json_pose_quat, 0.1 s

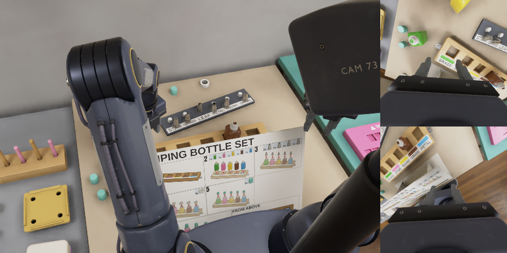R 271 -229 322, 0 0 -100, -49 -87 0, 38. L 471 146 155, 0 0 -100, 45 -89 0, 63. Base. Camera -133 235 951, 59 -21 -78, -28 -96 5
{"right": {"position": [0.271, -0.229, 0.322], "rotation": [0.001, -0.967, 0.254, 0.001], "gripper": 0.038}, "left": {"position": [0.471, 0.146, 0.155], "rotation": [0.002, 0.973, 0.229, 0.000], "gripper": 0.063}, "base": [0.000, 0.000, 0.000]}

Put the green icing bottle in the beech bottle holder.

{"left": {"position": [0.469, 0.201, 0.155], "rotation": [0.002, 0.962, 0.272, 0.000]}}
